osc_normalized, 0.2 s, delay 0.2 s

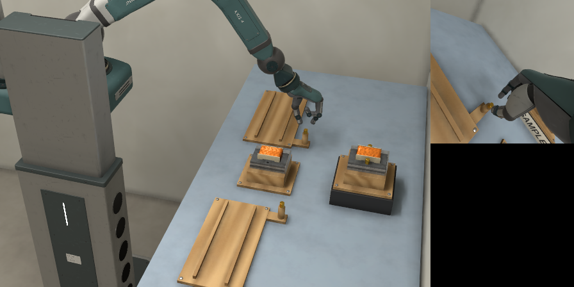R 269 -584 91, 1 -1 -100, 31 -95 1, 11, tips 15 28 124, 16 65 126, 6 43 75. Base. Camera -1288 -791 1082, 78 25 -57, 30 -95 0

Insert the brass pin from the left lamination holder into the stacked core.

[0.000, 0.000, -0.090, 0.000, 0.000, 0.000, 0.76, 0.000, 0.000, 0.000, 0.000, 0.000, 0.000, 0.000, 0.000, 0.000, 0.000, 0.000, 0.000]
